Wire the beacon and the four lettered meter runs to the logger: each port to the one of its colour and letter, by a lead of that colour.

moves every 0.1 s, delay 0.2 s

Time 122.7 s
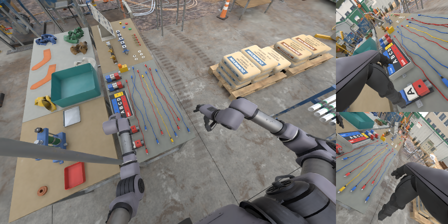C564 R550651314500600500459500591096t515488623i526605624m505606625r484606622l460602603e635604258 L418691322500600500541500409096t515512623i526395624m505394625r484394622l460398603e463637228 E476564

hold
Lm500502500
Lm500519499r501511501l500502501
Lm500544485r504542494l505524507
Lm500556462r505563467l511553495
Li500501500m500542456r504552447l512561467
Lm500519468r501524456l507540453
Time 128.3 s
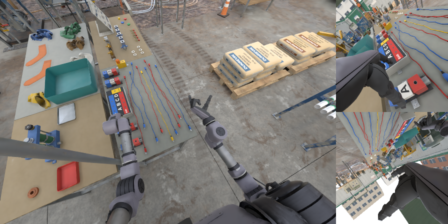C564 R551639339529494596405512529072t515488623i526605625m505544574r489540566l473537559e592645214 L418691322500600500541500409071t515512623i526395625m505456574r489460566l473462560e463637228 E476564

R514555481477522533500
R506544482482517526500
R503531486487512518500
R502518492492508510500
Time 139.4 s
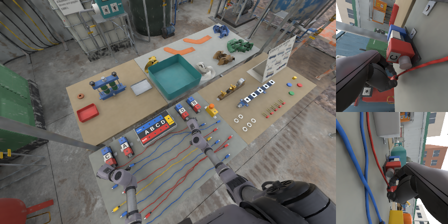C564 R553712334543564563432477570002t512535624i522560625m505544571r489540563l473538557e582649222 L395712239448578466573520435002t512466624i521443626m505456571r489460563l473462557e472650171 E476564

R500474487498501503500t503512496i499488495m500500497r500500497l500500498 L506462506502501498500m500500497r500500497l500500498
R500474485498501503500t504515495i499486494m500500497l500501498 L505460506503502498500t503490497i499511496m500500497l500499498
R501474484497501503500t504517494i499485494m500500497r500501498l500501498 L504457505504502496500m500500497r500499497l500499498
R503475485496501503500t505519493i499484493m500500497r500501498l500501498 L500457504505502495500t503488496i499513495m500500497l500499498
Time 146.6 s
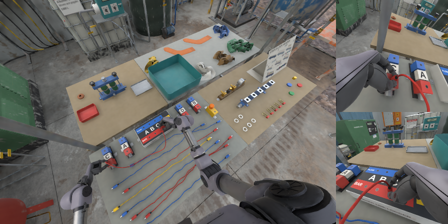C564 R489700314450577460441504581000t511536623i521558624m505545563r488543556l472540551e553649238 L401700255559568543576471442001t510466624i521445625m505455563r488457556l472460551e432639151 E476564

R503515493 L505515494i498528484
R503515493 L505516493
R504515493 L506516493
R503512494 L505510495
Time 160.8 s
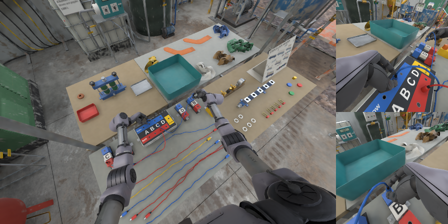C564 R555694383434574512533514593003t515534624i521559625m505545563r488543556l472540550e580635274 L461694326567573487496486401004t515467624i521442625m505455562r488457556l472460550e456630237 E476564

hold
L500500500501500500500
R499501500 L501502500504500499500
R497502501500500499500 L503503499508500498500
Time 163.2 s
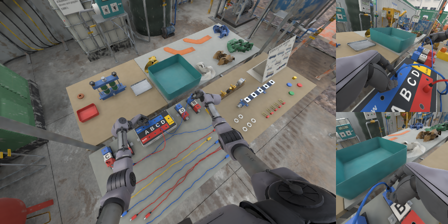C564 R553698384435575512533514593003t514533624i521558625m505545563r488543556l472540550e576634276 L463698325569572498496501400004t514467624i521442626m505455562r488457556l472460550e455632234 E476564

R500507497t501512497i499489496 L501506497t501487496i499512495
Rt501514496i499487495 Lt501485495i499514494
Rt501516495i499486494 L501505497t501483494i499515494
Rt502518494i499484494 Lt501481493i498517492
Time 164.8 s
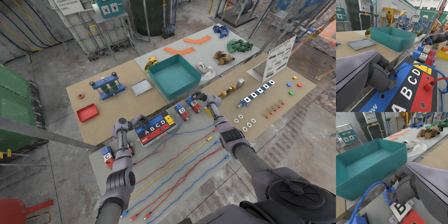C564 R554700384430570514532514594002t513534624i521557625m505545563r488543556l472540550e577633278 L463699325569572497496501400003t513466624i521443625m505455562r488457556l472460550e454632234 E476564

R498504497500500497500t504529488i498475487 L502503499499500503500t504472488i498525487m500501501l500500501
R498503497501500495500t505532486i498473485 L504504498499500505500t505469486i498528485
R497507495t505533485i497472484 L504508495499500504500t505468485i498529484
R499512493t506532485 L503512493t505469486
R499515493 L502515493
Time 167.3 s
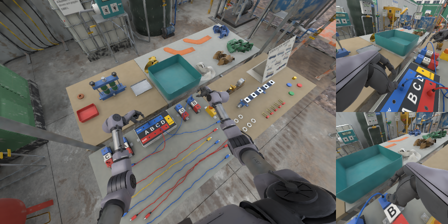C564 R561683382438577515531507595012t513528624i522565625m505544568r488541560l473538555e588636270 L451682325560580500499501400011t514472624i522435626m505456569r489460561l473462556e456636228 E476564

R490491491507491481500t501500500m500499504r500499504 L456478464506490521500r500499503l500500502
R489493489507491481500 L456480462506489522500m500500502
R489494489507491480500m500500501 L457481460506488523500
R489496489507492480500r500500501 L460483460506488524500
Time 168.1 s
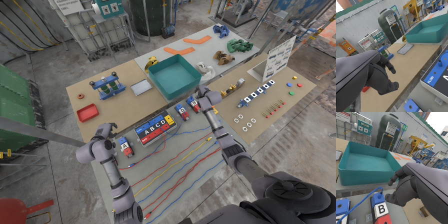C564 R555677374483596522503478597013t515527624i522566626m505543574r489540566l473538559e579643260 L415665295499597526522526406012t515473624i522435625m505457574r489460566l473462559e463649197 E476564

R488499488507492480500 L471484459506486527500
R487500488506492480500 L473485460506486527500
R487500488506492480500 L478486462505486527500
R488500488507491481500 L482487466504487525500
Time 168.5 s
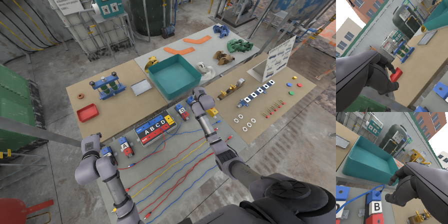C564 R551676369507595531484470594013t515527624i522566626m505543574r489540566l473538559e571646253 L401657278459586530528543414012t515473624i522435625m505456574r489460566l473462559e471650181 E476564

R488501488507491480500 L487488471504489522500
R487502487507492480500 L490491476503491519500
R487502488507492481500 L493493481502492517500
R488503488506491480500 L496495483502492516500
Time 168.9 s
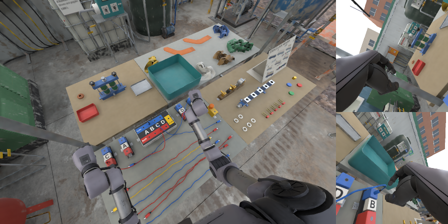C564 R546676364531584544462469587013t515527624i522566626m505543574r489540566l473538559e563648246 L394651265428566524526557422012t515473624i522435625m505456574r489460566l473462559e475649168 E476564

R489504488506491480500 L497495483502492516500
R489505488506492482500 L497495483502492517500
R491508490506494485500 L498497483502492517500
R494510493504495489500 L500500485503493515500
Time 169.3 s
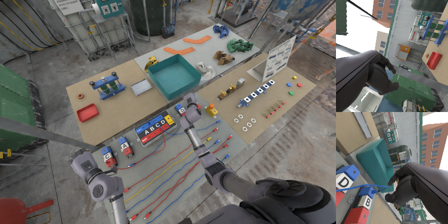C564 R542677360545571554446474580013t515527624i522566626m505543574r489540566l473538559e558650239 L392648258414549517521563426012t515473624i522435625m505456574r489460566l473462559e468647157 E476564

R497507496502497493500 L500500492502495509500
L500500497501498504500
hold
hold
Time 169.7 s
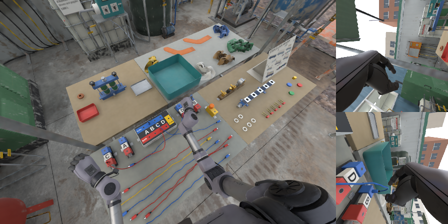C564 R541679358550564559440477576013t515527624i522566626m505543574r489540566l473538559e558650236 L392647254407536511517568429012t515473624i522435625m505456574r489460566l473462559e466646154 E476564

R499500499500499501500 L493505496496499501500
R497499498500497501500 L485510491493499502500
R496499497500497500500 L476516486489498504500
R496500497500497500500 L470521482486498505500
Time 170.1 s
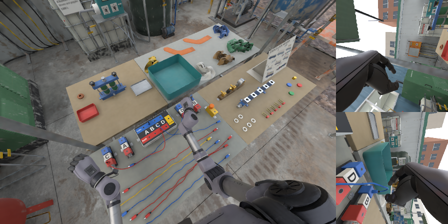C564 R540679358548564560438477575013t515527624i522566626m505543574r489540566l473538559e558650236 L389649252407535509517565426012t515473624i522435625m505456574r489460566l473462559e462646152 E476564

R496500497500497500500 L465525479484497505500
R495500496500496500500 L463527477483497505500
R495500496500496501500 L466526479485497505500
R497500497500497501500 L472523483487497504500
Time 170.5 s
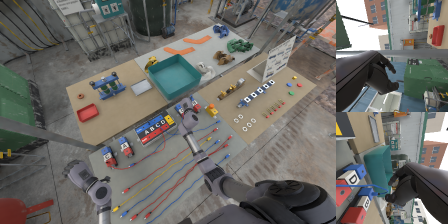C564 R538679357546564562435477572013t515527624i522566626m505543574r489540566l473538559e558650234 L375658243404529499515549414012t515473624i522435625m505456574r489460566l473462559e449642146 E476564

R498500499500498500500 L482520489491498502500
R498501499500498500500 L489517494495499501500
L495510497498499501500
L498504499
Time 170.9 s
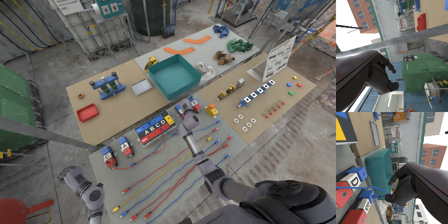C564 R537679356543564564432476570013t515527624i522566626m505543574r489540566l473538559e558650233 L366667238403524493516537408012t515473624i522435625m505456574r489460566l473462559e442640145 E476564

hold
hold
B499500499
B493498489
B482495471
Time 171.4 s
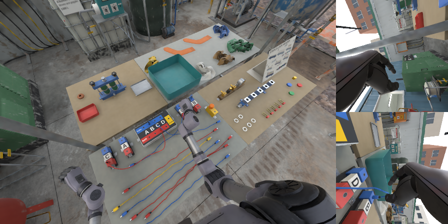C564 R537679356543564564432476569013t515527624i522566626m505543574r489540566l473538559e558650233 L366668237403524492516537408012t515473624i522435625m505456574r489460566l473462559e442640146 E476564

B472493455
B467492449
B473493459
B485495476
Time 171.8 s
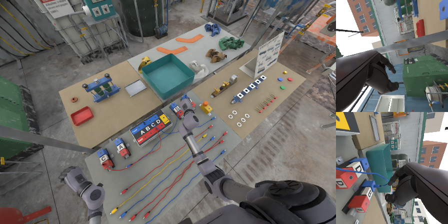C564 R537679356543564564432476569013t515527624i522566626m505544574r489540566l473538559e560650231 L366668238403524492516537408012t515473624i522435625m505456574r489460566l473462559e442640146 E476564

B491496485
B487494478
B477490462
B471488451
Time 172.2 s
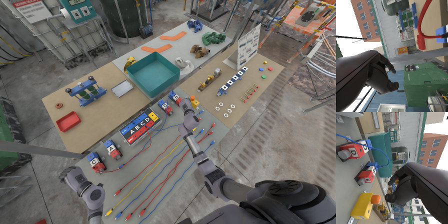C564 R536679356542564564432476569013t515527624i522566626m505544574r489540566l473538559e559650232 L366667238403524492516537408012t515473624i522435625m505456574r489460566l473462559e442640146 E476564

B472488454
B481492469
hold
hold
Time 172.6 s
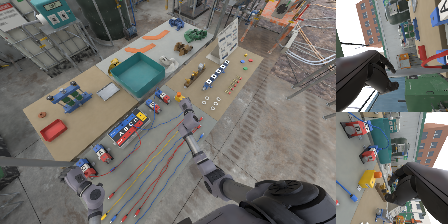C564 R537679356542564564432476569013t515527624i522566626m505544574r489540566l473538559e558650232 L366668237403524492517537408012t515473624i522435625m505456574r489460566l473462559e442640146 E476564

hold
hold
hold
hold
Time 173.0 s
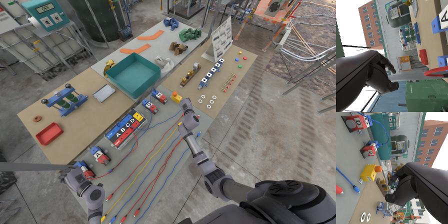C564 R537679356542564564432476569013t515527624i522566626m505544574r489540566l473538559e558650233 L366668238403524492516537408012t515473624i522435625m505456574r489460566l473462559e442640146 E476564

hold
R500506504501501500500 L510504502501500498500
R500513509 L521508504502501496500
R502518513502502499500 L536512508503502493500
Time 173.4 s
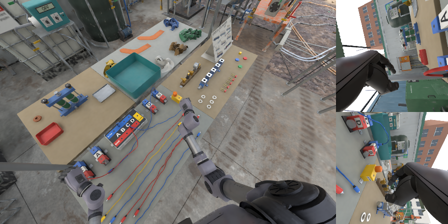C564 R537679356543564564432476569013t515527624i522566626m505544574r489540566l473538559e558650233 L366668237403524492516537408012t515473624i522435625m505456574r489460566l473462559e443641146 E476564

R501519514502502499500 L545513510504502492500
R500522513502501499500 L552515512504502490500
R500523514 L556518514504501489500
R501524514501500500500 L553524514502499487500
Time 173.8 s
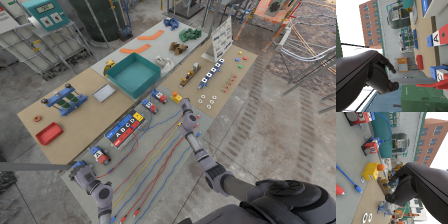C564 R537687361545562564434475571013t515527624i522566626m505544574r489540566l473538559e560649241 L382673241406534496518539410012t515473624i522435625m505456574r489460566l473462559e459644148 E476564

R501524515500500500500 L547531514501496485500
R501526514499499501500 L532542511498492484500
R502525513498498501500 L515550508496489485500
R502524510498498501500 L499550503495489487500
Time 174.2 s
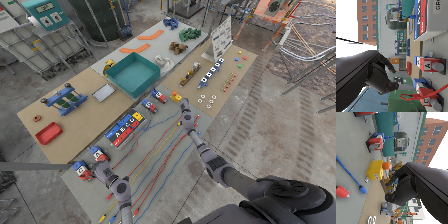C564 R537697367546561564434475571013t515527624i522566626m505544574r489540566l473538559e562647251 L403685246414551493529537412012t515473624i522435625m505456574r489460566l473462559e479646157 E476564

R501522507498498501500 L491544500495491491500
R501518503498498501500 L491532499496494495500
R500513501 L495522499498497497500
R501508500 L498513499
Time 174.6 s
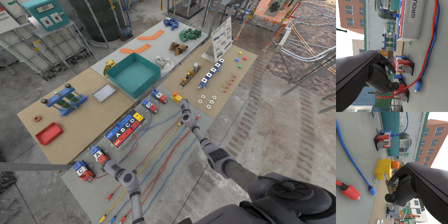C564 R538706370544563564432477570013t515527624i522566626m505544574r489540566l473538559e564645259 L403704247425562478546526415012t515473624i522435625m505456574r489460566l473462559e476649168 E476564

R500504500 L498507499
hold
L500500500
hold
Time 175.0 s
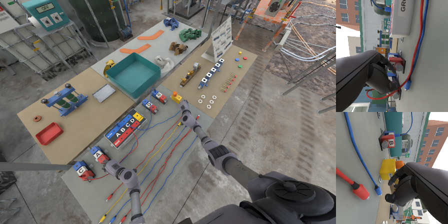C564 R538709371544563564432477569013t515527624i522566626m505544574r489540566l473538559e564644260 L402709247427564476548524416012t515473624i522435625m505456574r489460566l473462559e475649169 E476564

hold
hold
R500505500500500501500 L500506500499500500500
R500510500500499501500 L501512499
R501511500 L503512498
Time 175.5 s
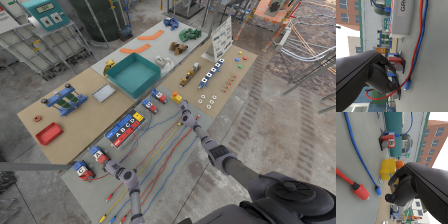C564 R538710371543564564432477569013t515527624i522566626m505544574r489540566l473538559e564644261 L402710247427564476548523415012t515473624i522435625m505456574r489460566l473462559e474649170 E476564

R501511500 L504509496
R500510500 L505508494
R500509500 L505508494
R500509500 L505508495
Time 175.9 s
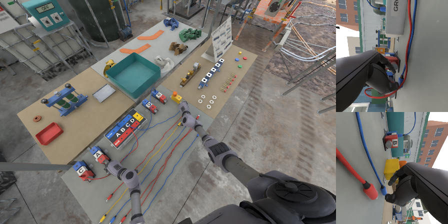C564 R538714371543564564432476569013t515527624i522566626m505544574r489540566l473538559e564642264 L403714245427563476548523415012t515473624i522435625m505456574r489460566l473462559e474649170 E476564

R500508500 L504508496
R500506501 L502507498
R500504500 L500505499
hold
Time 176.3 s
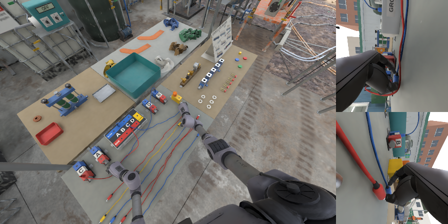C564 R538717371543564564432476569012t514527624i522566626m505544574r489540566l473538559e563640267 L405717244427563476548523415012t514473624i522435625m505456574r489460566l473462559e474649169 E476564

R501503499t503500500 Lt502501501
Rt503499500 Lt503501501
Rt504499501
Rt505499501 Lt504502501
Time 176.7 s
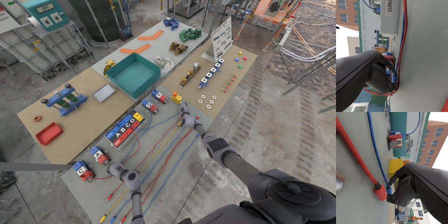C564 R538718371543564564432476569012t512528624i522566626m505544574r489540566l473538559e562640268 L405718244427563476548523415011t513472624i522435625m505456574r489460566l473462559e474649170 E476564

hold
Rt504501501i500497500 Lt503498500i500501500
R501502498t503505500i500494500 L500501499t502495500i500504500
R501501499
Rt502506500i499494500 Lt502495500i500504500
Rt503506500i500494500 L500500501t502495500i500504500
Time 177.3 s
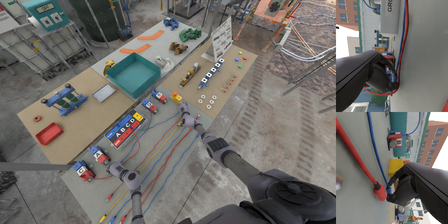C564 R538718371543564564432477569008t512529625i522562626m505544574r489540566l473538559e563640268 L405718244427563476548523415008t513470624i522437625m505456574r489460566l473462559e474649169 E476564

R499500498t502503500i499493500 L500499501t502499500i500501500
R499499497t503508497i499491496r500500499 L501498502t503487496i499512496m500500498r500500498l500500499
R498497497t504519493i499481491m500500497r500500497l500500498 L502496502t503477492i498522491m500500497r500500497l500500497
R497494497t504522492i499480490 L502493502t503483494i499516494m500500497
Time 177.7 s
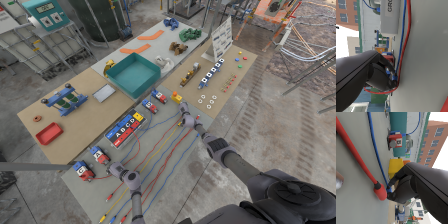C564 R538717371543564564432476569004t513532625i521558627m505544574r489540566l473538559e563641267 L405717244427563476548523415005t514467625i522438626m505456574r489460566l473462559e474649170 E476564

R494489494t503514496i499488495m500500497r500500497l500500497 L500486502t503487496i499513496m500500497r500500497
R489486488m500500497r500500497 L498477503m500500497r500500497l500500498
R482481481t505516495i499487494m500500497l500500498 L498469503m500500497l500500498
R476477476t505519493i499483492m500500497r500500497l500500498 L500462504i499512495m500500497r500500497l500500498
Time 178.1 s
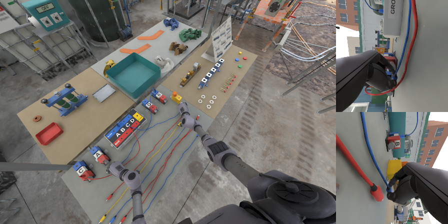C564 R536714369542564564432476569002t512533624i521557625m505544571r489540563l473538557e563644260 L405713245427564476548523415001t512465624i522441625m505456570r489460562l473462557e476649168 E476564

R471474471t505522492i498481491m500500497r500500497l500500498 L503459505t505485495i499514494m500500497l500500498
R471474471500500500500t505524490i498478489m500500497l500501498 L507460502501501499500t504487496i499512495m500500497r500499497l500499498
R480480481499501503500t507526489i498475487m500500497r500501497l500501498 L511464494506506496500t504486495m500500497r500499497l500499498
R489487492498502506500t508528488i498474486m500500497l500501498 L514468485511511492500t504487496m500500497l500499498
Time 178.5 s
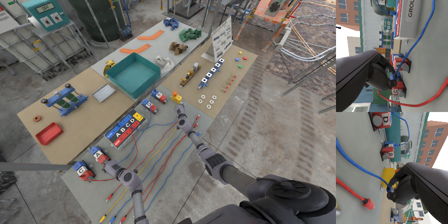C564 R525704357542565564431476569001t511534623i521557625m505544566r489540559l473538554e557649244 L406696247427564477548523415001t512465624i521441625m505456566r488459559l473462554e484647166 E476564

R494491499497503508500t509526489m500501498l500501498 L517469479515516489500t505485495i499514495m500499498r500499498
R495491502496504510500t508518494i498482492m500501498r500501499 L517468479518518487500t505482494i498517493l500499499
R495491504496504511500t508511497i499488495l500501499 L516470482517518486500t506479492i499520491m500499499r500499499
R496492505495504512500r500501499l500501499 L513475488515515487500t506478491i498521490l500499499
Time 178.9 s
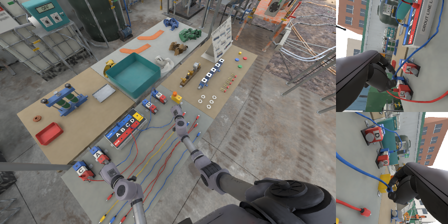C564 R521700355537570560436473572000t510535623i521556625m505544563r488541557l472539552e552649240 L412685241434575500536532413001t512465624i521441625m505456563r488458556l473461552e490639148 E476564

R498492506495504512500r500501499 L510481494511511490500t506479492i498519491r500499500
R497492506495504512500 L507485497508508492500t507478492i498520491
R496492506495504512500 L507488499507507493500t508480493i499519492
R495491506494505513500 L508489499507508492500t508478492i498520491
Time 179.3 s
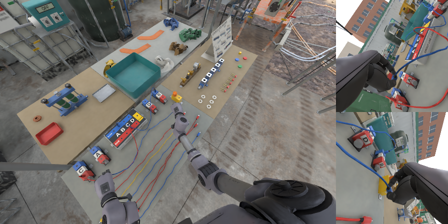C564 R519697356527580553445467577003t513533624i521557625m505545563r488543556l472540551e550648240 L418675238449582527525544414001t510464623i521442625m505455563r488457556l472460551e492633138 E476564

R494491506494505513500 L509486500508509490500t507487496i499512496
R494490506494505514500 L510483502509511487500i499511496
R494490506493506515500 L513479508511514484500t507488496
R492489506492506515500 L515477514512516481500
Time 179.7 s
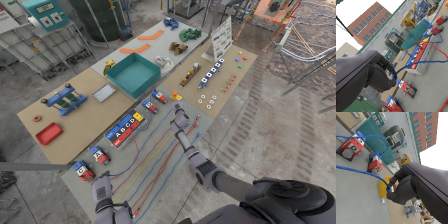C564 R517694359515588545456465583003t513533624i521557625m505545563r488543555l472540551e547647243 L422670238464584541521551416001t511464624i521441625m505455562r488457556l472460551e486631131 E476564

R491488506492506515500 L517476524511516478500t506485495i499515494
R490488506492506516500 L517477534509516476500t505482494i498517493
R490488505492507516500 L516480545506514476500t505479492i498520491
R489487505491507516500 L515483553503513477500t506476490i498523489
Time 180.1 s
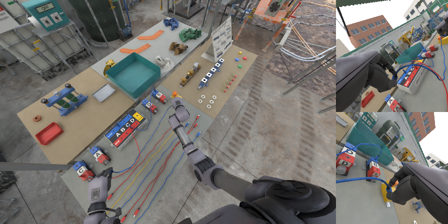C564 R513689360498594534471466590003t513533624i521557625m505545563r488543555l472540551e545646246 L429660246497581559518558421002t512465624i521441625m505455562r488457556l472460551e464631126 E476564

R489487504491506515500 L514487559500511478500t507474489i498525487
R488487504491506515500 L512492563497508480500t508472488i498526486
R487487502490507515500 L510496566493506482500
R486487502490507515500 L509499566491505485500t510472488i498525487
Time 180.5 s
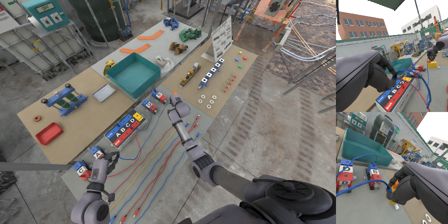C564 R507684361479595524487473596003t513533624i521557625m505545563r488543555l472540551e544645250 L437654268532574559522554419000t510464623i521442625m505455562r488457556l472460551e457645151 E476564

R484487501490506515500 L507502568488504486500t512472488
R484487501490506515500t503514496 L506506567487503487500
R484487500490506515500 L504509566485502489500
R483489499490506515500 L503514565483502490500
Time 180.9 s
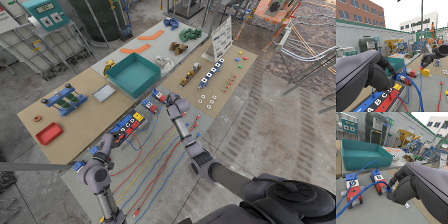C564 R501679362461591513500486599003t513533624i521557625m505545563r488543555l472540551e542643254 L441654295552572546526537411000t508463623i521443624m505455562r488457556l472460551e461650188 E476564

R483490499491506514500 L502518560481501491500
R483491498491506514500 L500523554479499493500
R483493497491505513500 L499529544479498494500
R485496498492504512500 L498533529481498496500
